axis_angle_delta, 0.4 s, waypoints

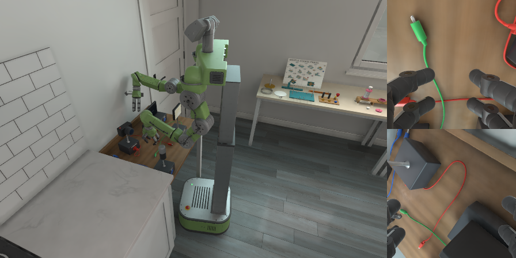R 595 -189 201, -4 51 -86, 32 -81 -49, 112, tips 18 -64 147, 18 64 147, -18 64 147, -18 -64 146. L 412 43 94, 4 -21 -98, 98 -20 9, 37, tips 18 27 147, 18 -26 147, -18 -27 146, -18 26 147. Base. Camera -68 1212 1111, 12 -79 -60, -99 -15 0

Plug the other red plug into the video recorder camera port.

right position: 0.0 0.0 0.0; gripper: 11.2; thumb: 0.0 0.0 0.0; index: 0.0 0.0 0.0; middle: 0.0 0.0 0.0; ring: 0.0 0.0 0.0
left position: -2.9 -1.4 0.1; rotation: 0.16 -0.10 -0.98 31.2; gripper: 3.7; thumb: 0.0 0.1 0.0; index: 0.0 0.0 0.0; middle: 0.0 0.0 0.0; ring: 0.0 0.0 0.0
base: 0.0 0.0 0.0
